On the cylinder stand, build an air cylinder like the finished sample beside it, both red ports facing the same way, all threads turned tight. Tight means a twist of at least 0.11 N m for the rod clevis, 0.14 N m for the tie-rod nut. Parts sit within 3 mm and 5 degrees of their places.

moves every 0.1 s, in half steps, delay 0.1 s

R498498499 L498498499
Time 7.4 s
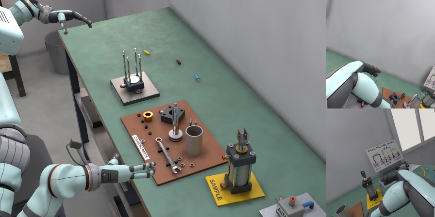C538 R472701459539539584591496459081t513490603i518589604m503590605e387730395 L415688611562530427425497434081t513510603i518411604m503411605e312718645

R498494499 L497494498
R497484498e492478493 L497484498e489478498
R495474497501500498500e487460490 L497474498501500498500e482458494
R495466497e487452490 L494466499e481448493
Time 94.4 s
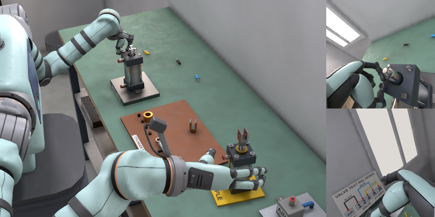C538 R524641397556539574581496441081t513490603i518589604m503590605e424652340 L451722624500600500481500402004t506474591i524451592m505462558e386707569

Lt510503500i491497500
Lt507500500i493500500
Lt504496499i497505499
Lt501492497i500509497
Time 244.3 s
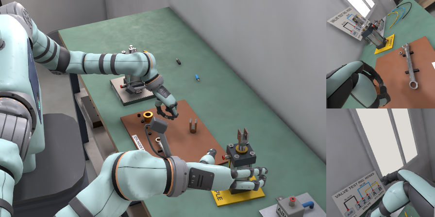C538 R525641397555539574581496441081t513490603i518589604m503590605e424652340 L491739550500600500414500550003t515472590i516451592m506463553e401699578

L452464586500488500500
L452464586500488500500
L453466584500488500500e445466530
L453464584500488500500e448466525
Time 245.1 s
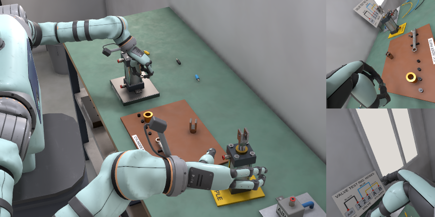C538 R524641397555539574581496441081t513490603i518589604m503590605e424652340 L471725586501600500406501534003t515472590i516451592m506463553e376683594

L453464584500488500500e462462513
L456472579502488501500e468472507
L461480570502488501500e476478505
L475502546500490500500
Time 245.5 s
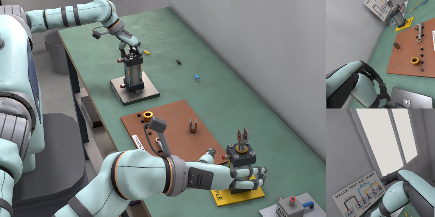C538 R524641397555539574581496441081t513490603i518589604m503590605e424652340 L461718605500600500403500526003t515472590i515451591m506462553e368675596

L487518522500494500500
L496514507502496501500
hold
hold
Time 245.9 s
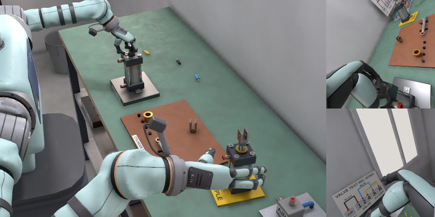C538 R524641397556539574581496441081t513490603i518589604m503590605e424652340 L456719614500600500402500520003t515472590i515451591m506462553e366675596

hold
hold
hold
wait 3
L501504498
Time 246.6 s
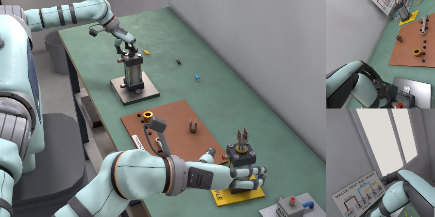C538 R524641397556539574581496441081t513490603i518589604m503590605e424652340 L456719614500600500402500519003t515472590i515451591m506462553e366675596

L504510498
L503512499498500499500
L500510500
L500506500
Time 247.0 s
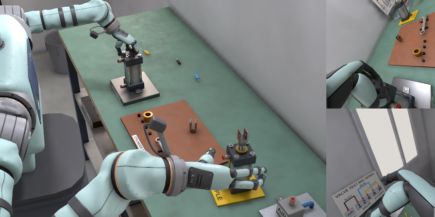C538 R524641397556539574581496441081t513490603i518589604m503590605e424652340 L457721613500600500402500519003t515472590i515451591m506462553e366676595

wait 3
L502498501
hold
L501498503
L499498502
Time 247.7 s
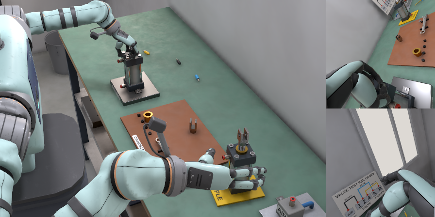C538 R524641397556539574581496441081t513490603i518589604m503590605e424652340 L457722613501600500402501519004t515473590i515452591m506462553e367677595

L497498501
L497498501
L496498500
L497498498
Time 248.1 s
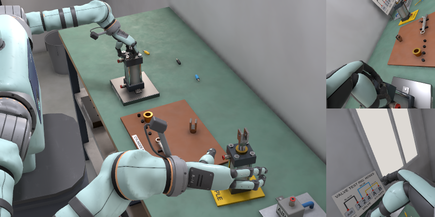C538 R524641397556539574581496441081t513490603i518589604m503590605e424652340 L457722613501600500402501519004t515473590i515452591m506462553e366677595

L498498496
L500498496
L502498497
L503498499
hold
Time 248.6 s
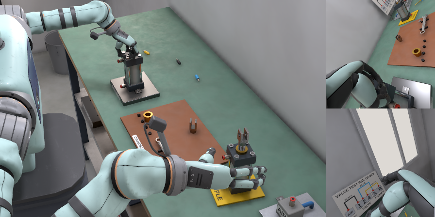C538 R524641397556539574581496441081t513490603i518589604m503590605e424652340 L457722613500600500402501519004t515473590i515452591m506462553e366677595

L502498501
hold
L500500500
L498500499
hold
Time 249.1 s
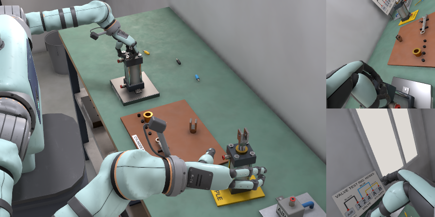C538 R524641397556539574581496441081t513490603i518589604m503590605e424652340 L457722613501600500402501519004t515473590i515452591m506462553e367677595

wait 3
Lt500500499i500498499m500500501
Lt500503500i500495500m500500502
Lm500500503
L500498500t501502500
Lm500500502
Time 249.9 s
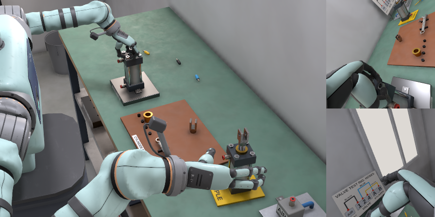C538 R524641397556539574581496441081t513490603i518589604m503590605e424652340 L457723613500600500402501519008t515476590i515448591m506462554e366677595

hold
Lt501499500i500502500m500500501
Lt500495499i500506498m500500501
Lt500491498i501510497
Lt498491498i501510497
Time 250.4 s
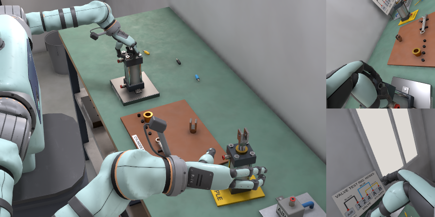C538 R524641397556539574581496441081t513490603i518589604m503590605e424652340 L457722613500600500402501519007t516475590i515449590m506462556e366677595

Lm500500501
Li502508497
Lt499492497
Lt498492496
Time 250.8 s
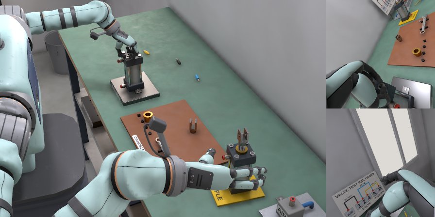C538 R524641397556539574581496441081t513490603i518589604m503590605e424652340 L457722613501600500402501519004t515473591i515452591m506462557e366677595

Lt498491496i501508496
hold
Lt499491497i501509496
Lt500491497
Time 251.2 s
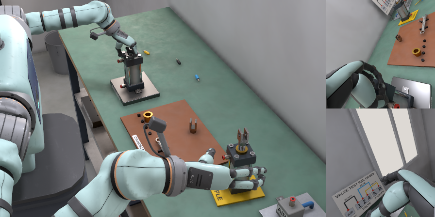C538 R524641397556539574581496441081t513490603i518589604m503590605e424652340 L456722613501600500402501519002t511472590i518453591m506462558e366677595

Lt498499500i503501500
Lt498501500i502498500
Lt497502500i503495500
Lt498502500i501496500
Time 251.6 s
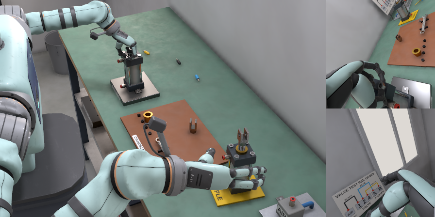C538 R524641397556539574581496441081t513490603i518589604m503590605e424652340 L457722613501600500402501519002t508472591i522454591m506462558e366677595

Lt502502500i498496500m500500501
Lt507503500i494496500
Lt509502500i492497500
Li494499500
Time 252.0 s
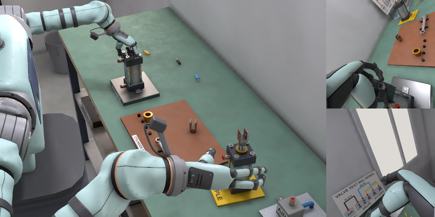C538 R524641397556539574581496441081t513490603i518589604m503590605e424652340 L457722613500600500402500519007t509475591i521449591m506462558e366677595

Lt504497499i497504499
Lt501493498i500509498
Lt501490497i502511497
Lt499492497
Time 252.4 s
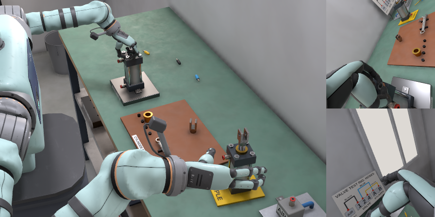C538 R524641397556539574581496441081t513490603i518589604m503590605e424652340 L457722613500600500402501519005t516474590i515451590m506462558e366677595

hold
Lt498492497
hold
Lt498492497i501507496
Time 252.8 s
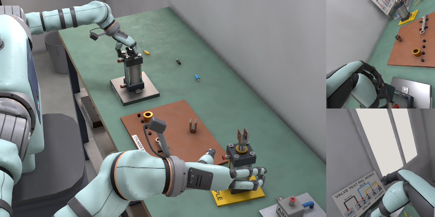C538 R524641397556539574581496441081t513490603i518589604m503590605e424652340 L456722613500600500402501519002t514472590i517453591m506462558e366677595

hold
Lt498491497
hold
hold
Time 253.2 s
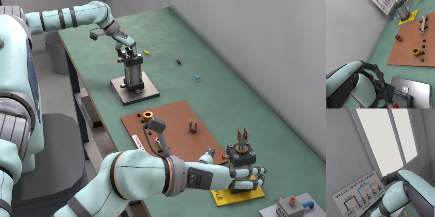C538 R524641397556539574581496441081t513490603i518589604m503590605e424652340 L456723613501600500402501519000t511472591i520455590m506462558e366677595

Lt497501500i502498500
Lt495503500i504496501
Li504496500
Lt499502499i500496500
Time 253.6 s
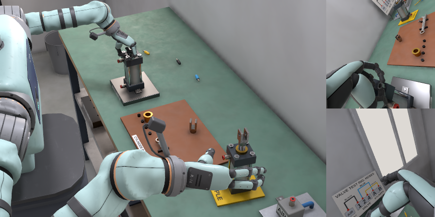C538 R524641397556539574581496441081t513490603i518589604m503590605e424652340 L456722613501600500402501519004t508473591i523453591m506462558e366677595

Lt505502500i496496500
Lt508502500i492496500
Lt509502500i493498500
Lt506499499i496502499
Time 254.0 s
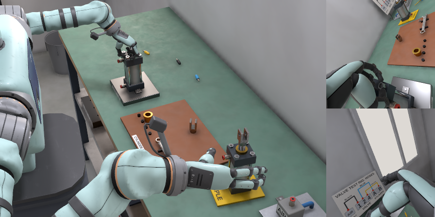C538 R524641397556539574581496441081t513490603i518589604m503590605e424652340 L457723613500600500402501519008t512476591i518448591m506462558e366677595

Lt502495498i499507498
Lt500490497i501510497
Lt498491498i501509497
hold
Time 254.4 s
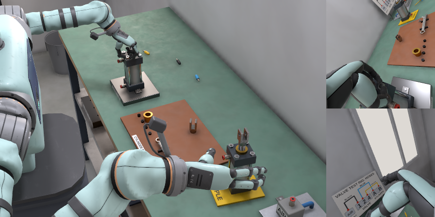C538 R524641397556539574581496441081t513490603i518589604m503590605e424652340 L457722613501600500402501519004t516474590i515451590m506462558e366677595

Li502508497
Lt499492497
Lt498491496
Li501508496
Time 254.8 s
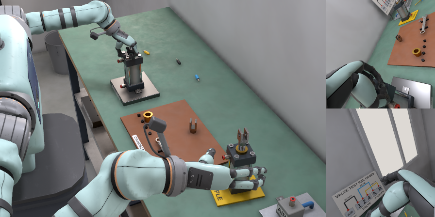C538 R524641397556539574581496441081t513490603i518589604m503590605e424652340 L457722613501600500402501519003t514473591i517452591m506462558e366677595

hold
Lt499491497i501509496
Lt499490497
Lt497499500i502501500
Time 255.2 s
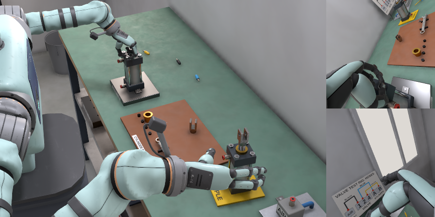C538 R524641397556539574581496441081t513490603i518589604m503590605e424652340 L457722613501600500402501519002t511472591i519453591m506462558e366677595

Lt497502500i502497500
Lt497503500i502495500
Lt499502500i501496500
Lt503502500i497496500
